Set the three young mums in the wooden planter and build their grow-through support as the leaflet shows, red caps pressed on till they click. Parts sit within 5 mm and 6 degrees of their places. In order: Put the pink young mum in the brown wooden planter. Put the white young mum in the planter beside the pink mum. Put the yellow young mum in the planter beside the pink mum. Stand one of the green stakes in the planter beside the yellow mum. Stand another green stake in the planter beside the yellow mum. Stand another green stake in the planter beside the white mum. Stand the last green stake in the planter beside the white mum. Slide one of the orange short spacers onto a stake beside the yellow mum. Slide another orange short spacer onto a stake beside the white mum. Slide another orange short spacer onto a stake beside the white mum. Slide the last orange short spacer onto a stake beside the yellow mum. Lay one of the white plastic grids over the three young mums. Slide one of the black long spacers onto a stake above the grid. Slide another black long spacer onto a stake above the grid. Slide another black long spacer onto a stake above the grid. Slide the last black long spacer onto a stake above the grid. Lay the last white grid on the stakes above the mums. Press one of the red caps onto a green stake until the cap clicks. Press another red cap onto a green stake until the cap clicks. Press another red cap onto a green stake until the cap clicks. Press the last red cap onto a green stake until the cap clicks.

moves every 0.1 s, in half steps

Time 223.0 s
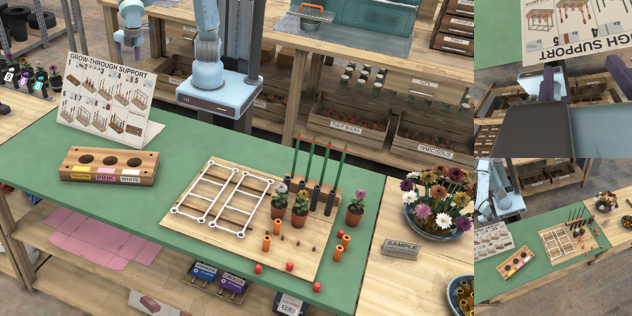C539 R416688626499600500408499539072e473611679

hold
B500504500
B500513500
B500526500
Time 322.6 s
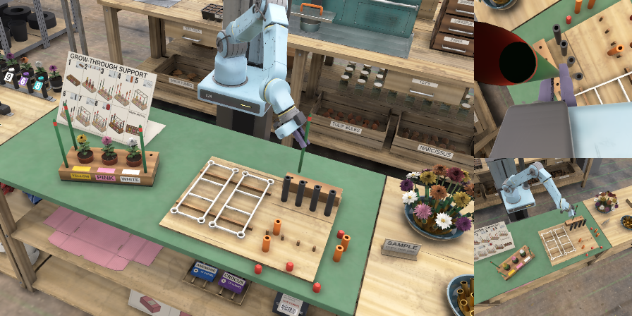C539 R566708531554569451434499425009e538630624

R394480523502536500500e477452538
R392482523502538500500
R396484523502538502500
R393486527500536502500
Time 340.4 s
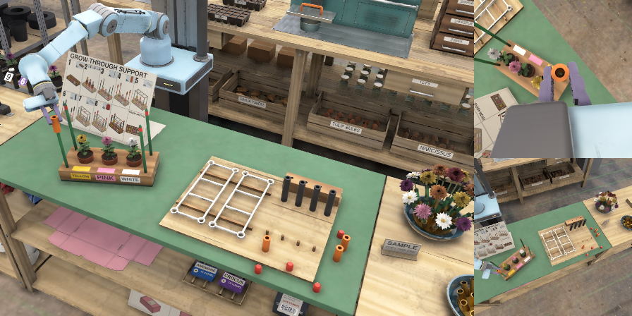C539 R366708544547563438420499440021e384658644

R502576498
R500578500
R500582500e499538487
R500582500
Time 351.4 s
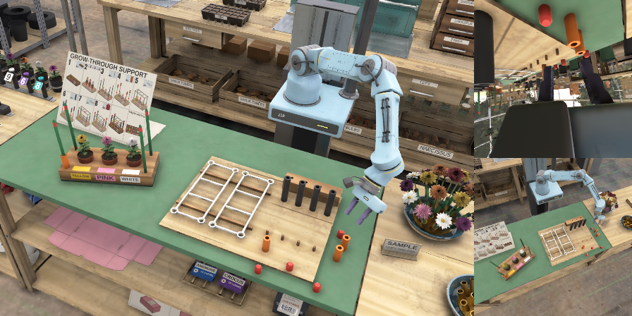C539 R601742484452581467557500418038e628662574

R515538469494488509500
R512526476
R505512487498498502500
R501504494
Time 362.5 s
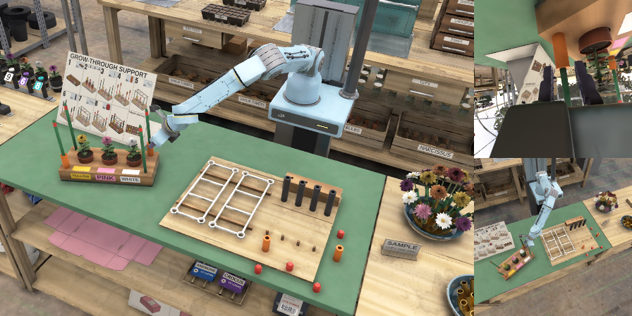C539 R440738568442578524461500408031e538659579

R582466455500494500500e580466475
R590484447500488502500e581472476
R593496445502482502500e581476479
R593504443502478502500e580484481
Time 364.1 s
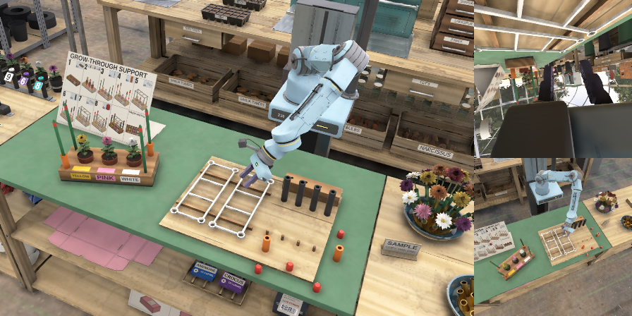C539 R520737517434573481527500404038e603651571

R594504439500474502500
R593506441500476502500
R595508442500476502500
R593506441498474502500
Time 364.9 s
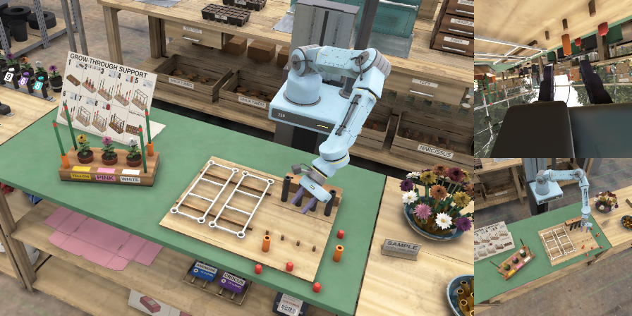C539 R561740491444570456561500421038e622658574

R595514442498474502500
R595516442498476502500
R593520443498478502500
R586524448498482502500
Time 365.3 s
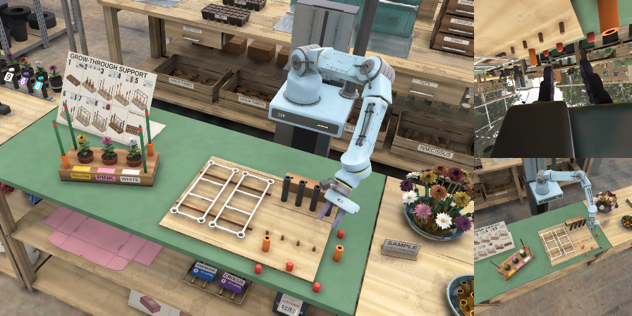C539 R582743478451569446575500433038e627665573

R576526456498486500500
R557522468
R533514481
R514508491
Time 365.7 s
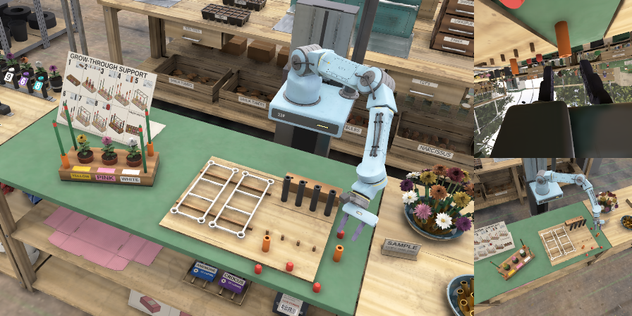C539 R594748471455568443578500438038e628673571

R505504497
hold
hold
R500498500
hold
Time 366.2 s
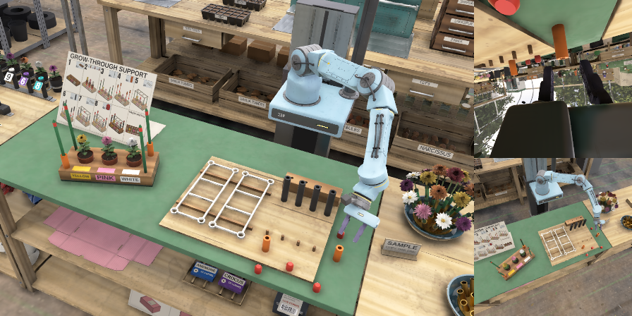C539 R595748471455568443578500438038e628674571

hold
hold
R497508495
R492514488500500502500
R485526478
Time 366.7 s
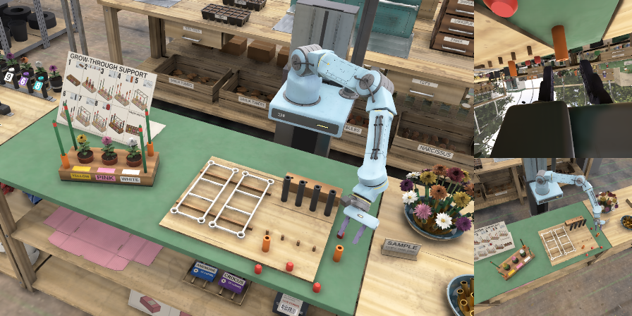C539 R594750470455568442578500438038e628676570

R480532471
R478534470500498500500
R482530473
R490520481
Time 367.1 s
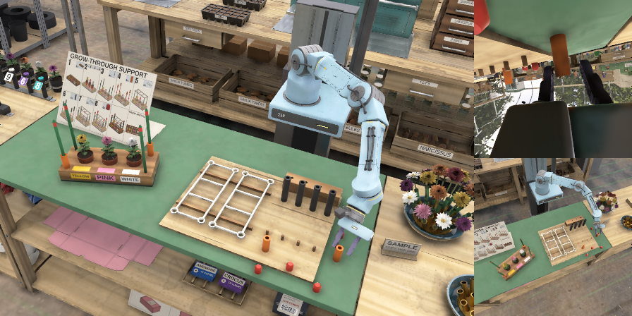C539 R590757464455568442579500439038e621685566

R497512487
R499504494
hold
hold
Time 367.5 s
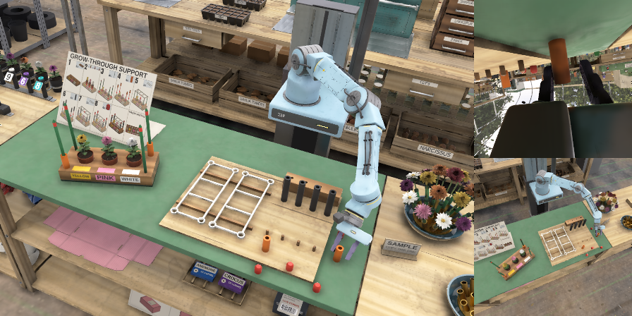C539 R590758462455568442579500439038e619688565

R500500500500500500462
hold
R500500500
hold
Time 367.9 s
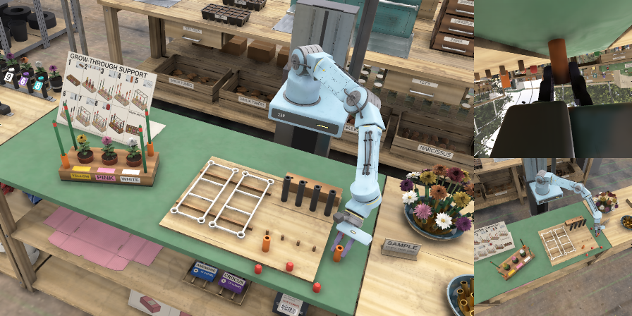C539 R590758462455568442579500439022e619688565

hold
hold
R500496500
R500492500
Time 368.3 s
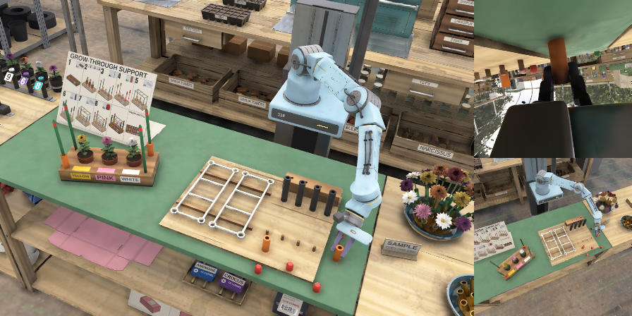C539 R590758462455568442579500439022e619688565

R500484500
R502474498
R502472498
R500482500
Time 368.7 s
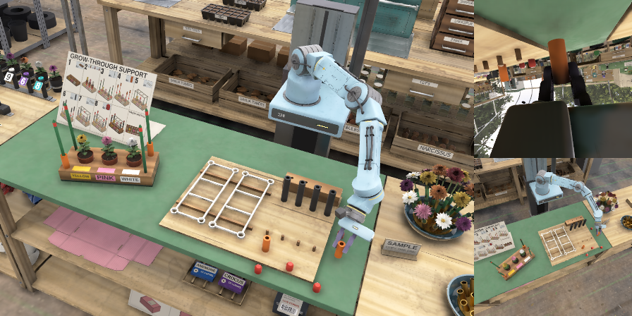C539 R590753462455568442579500439022e619684565

R500490500
hold
hold
hold
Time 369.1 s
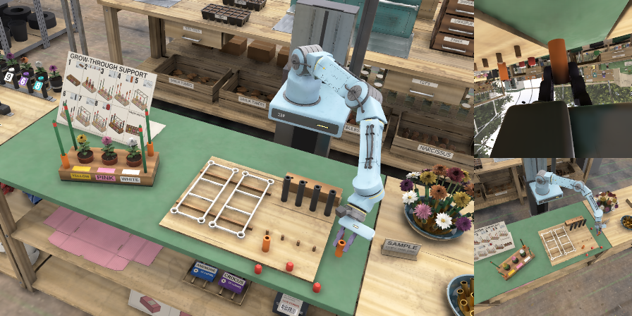C539 R590752462455568442579500439022e619683566

R488496506
R477488511e505480505
R457474519
R440464527500502500500
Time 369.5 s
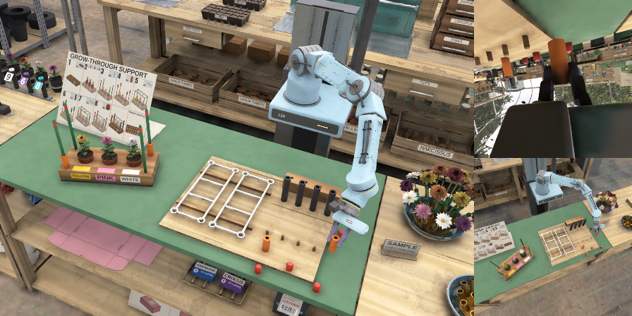C539 R583748465455568442579500439022e619679566

R422456537500506500500
R414454542500510500500
R412454544500514500500
R412456545500520500500
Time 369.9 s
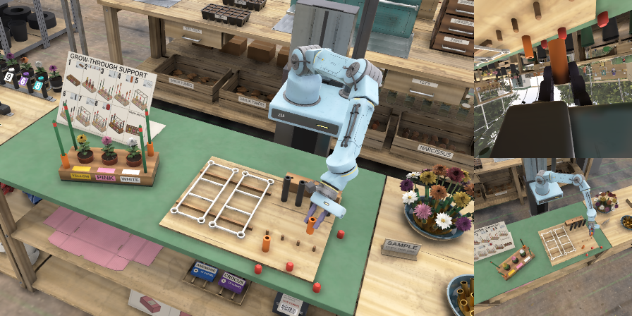C539 R565738474450568446573500432022e615665569

R409456549500522500500
R411458549502522500500
R410460551502522500500
R410462553500522500500
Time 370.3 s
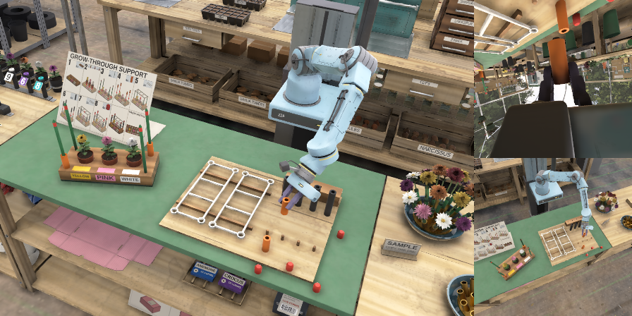C539 R545729485442568455561500421022e609655571

R412464554500522498500e473468508
R411464556500522498500e470472507
R411466556502522500500e465472508
R413468556502522500500e463474508
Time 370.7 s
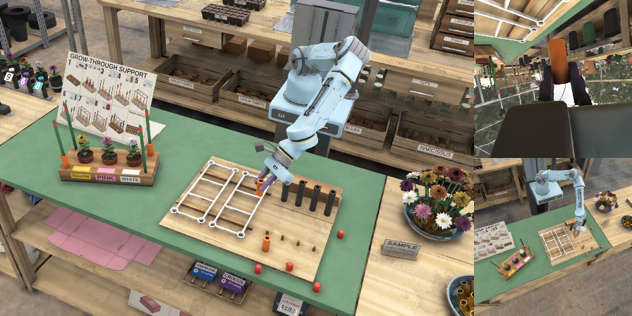C539 R525721497436568466547500412022e602648573

R411470558500524500500
R411470558500522500500
R411470558500522500500
R411468558500522500500
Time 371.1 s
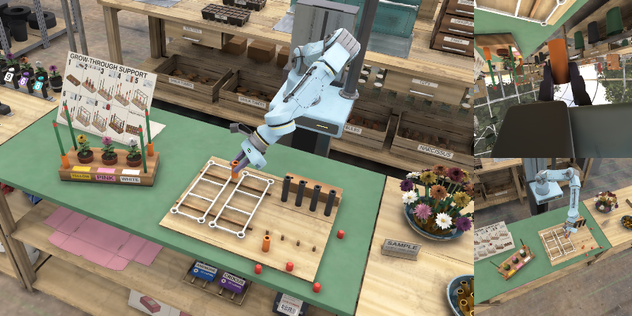C539 R506715510431569477532500405022e593643575

R411470558500522500500
R411470558500522500500
R411470556500522500500
R410468553500522502500e452500501
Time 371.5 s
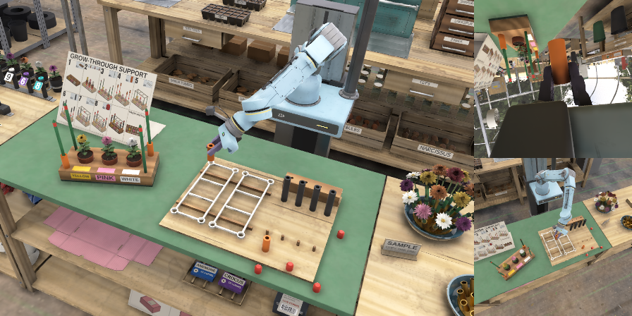C539 R487708523428569489515500401022e582639577

R408466551500524502500
R409468547500524500500
R407466547500522500500
R408466545500520500500
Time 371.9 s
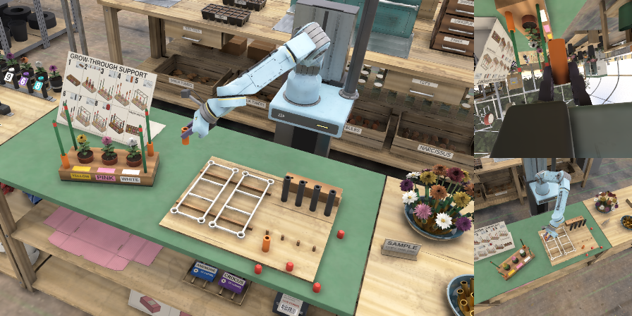C539 R466701533427568501498500400022e569640578

R409464541500520500500
R407464538500518500500
R412466533500512500500
R423468530500506502500e440518511
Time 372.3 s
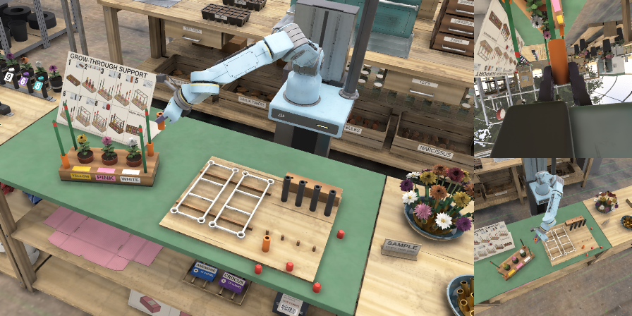C539 R447693541428568510486500401022e553643581

R444476520
R467486511
R484492507500500500500
hold
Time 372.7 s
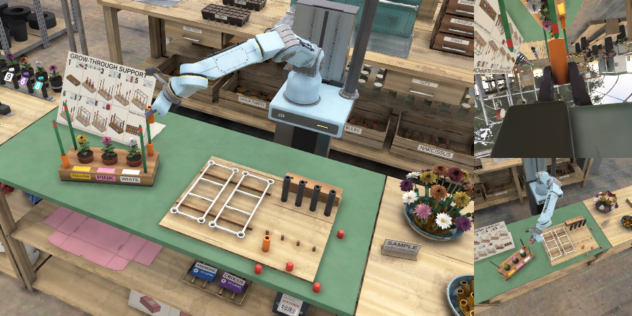C539 R440690544428568510486500401021e546645582

R498500500
hold
hold
hold
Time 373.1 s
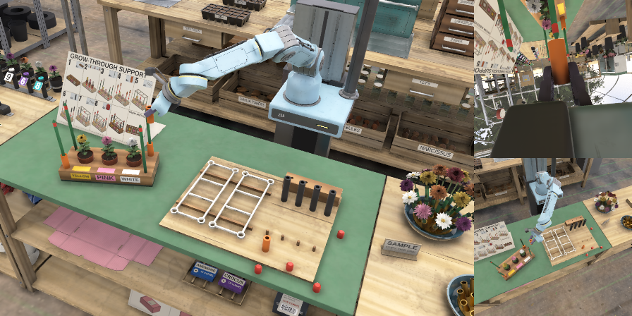C539 R440690544427568510486500401021e546645582

R490502500
R477508503
R462514506
R457518507
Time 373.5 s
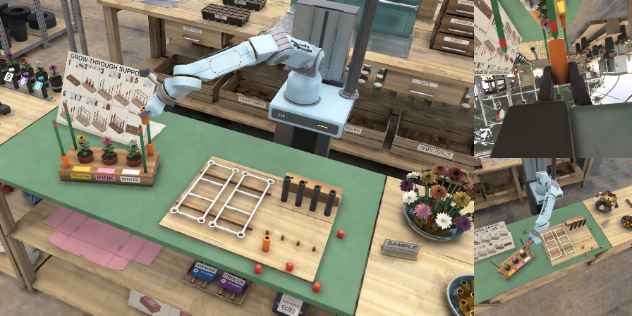C539 R434692545428568510486500401021e541648583

R468522505
R485528503
R496530499
R500538498
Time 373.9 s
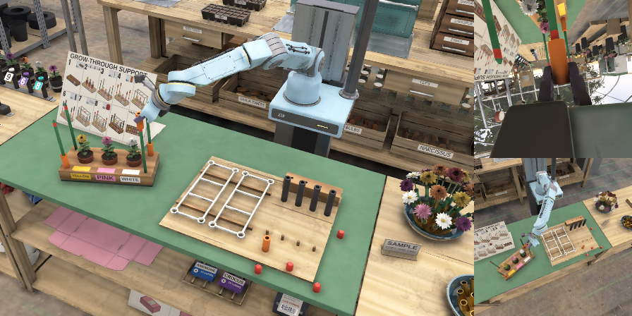C539 R431699545428568510486500401021e537653583

R502552498
R502566498
R502578498
R500584498
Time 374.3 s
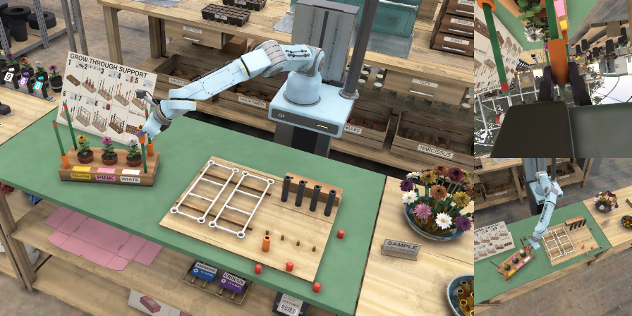C539 R431714545428568510486500401021e537658580

R502588500
R500590500
R500590500
R500586500502500502500e502558482
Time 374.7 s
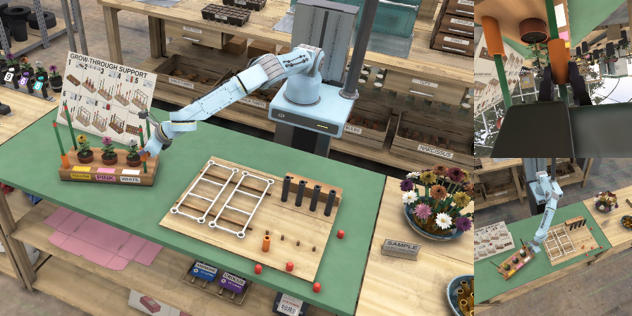C539 R431733545427568510486500401021e536668577

R500576500e502556484
R502560498500500500500e500542490
R500540502
R500526500500500500510
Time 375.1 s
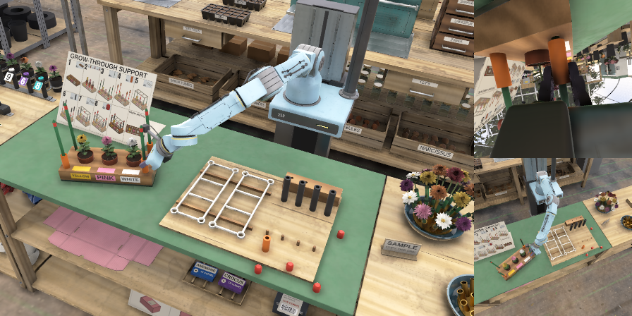C539 R431745545427568511486500401021e536678574

R500512500
hold
hold
hold
hold
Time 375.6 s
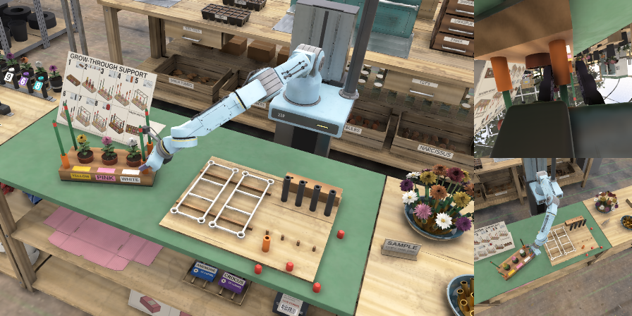C539 R432746545427568511486500401032e536679574

R510492502
R522482503
R539464499
R555450494499502496506
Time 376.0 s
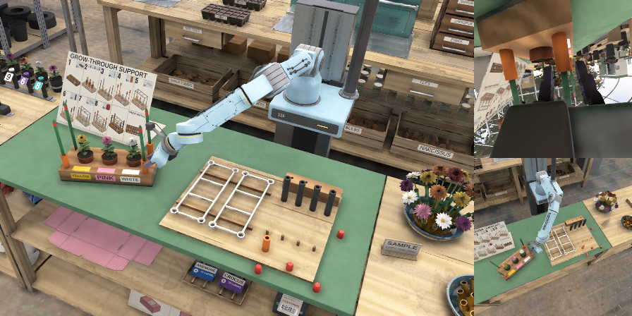C539 R438740545427568511486500401032e540674573

R569444493497510487500
R576446493497516479500
R574452492496518474500
R571458494494522472500
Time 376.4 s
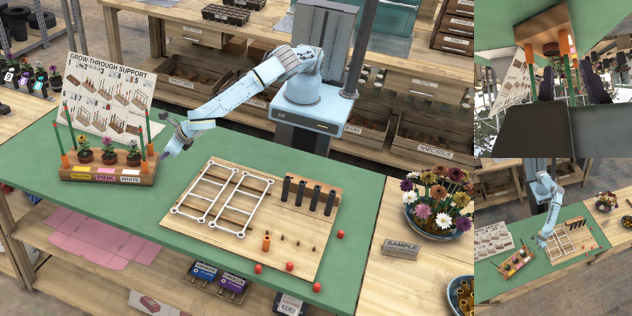C539 R453729543440579515475500403038e548659574

R568464491493522470500
R569468487491522469500e507466514
R569470485488522471500
R571472484488522471500
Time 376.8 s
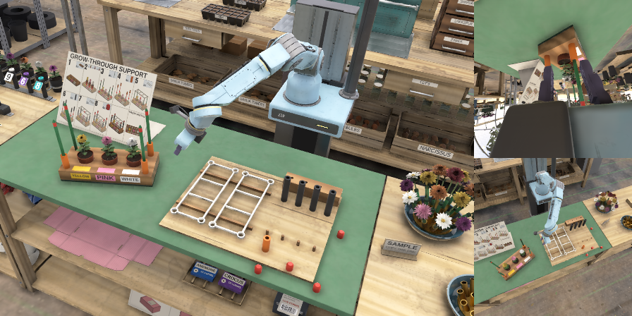C539 R468722540461591517459499409038e550650577

R570478479488524473500
R571484475486524472500
R573492467486522472500
R570498465483522474500
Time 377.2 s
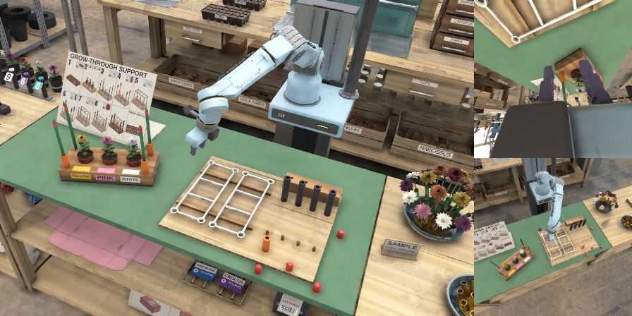C539 R484719534483598512444500417038e552645580

R567506460483522476500e508496500
R565512459483522476500e507500497
R562518455481520477500e503502497
R558520452479522477500e500504498
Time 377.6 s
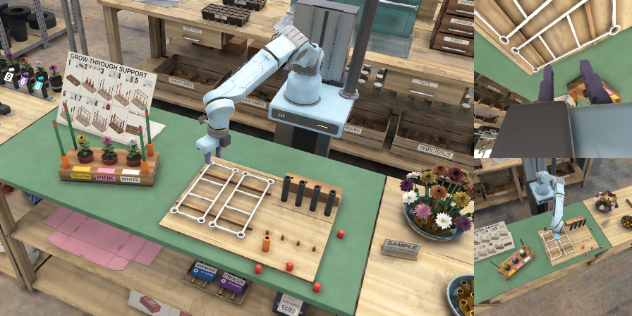C539 R498722525501600499432500427038e553645579

R557522449478522479500
R553526448478522479500
R551526448478520481500
R549526448477520483500
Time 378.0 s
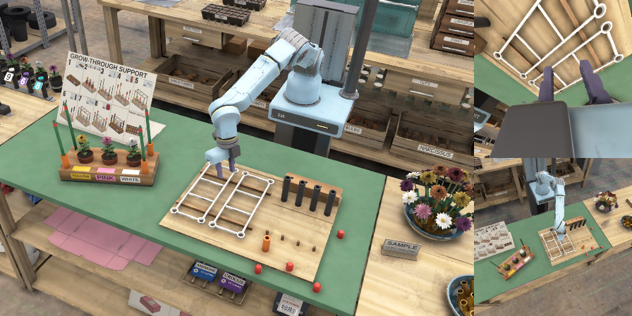C539 R509728514515597481421500439038e553646579

R549526446475522482500
R547526445473522482500
R545526445473522484500e506508493
R548524443474520486500
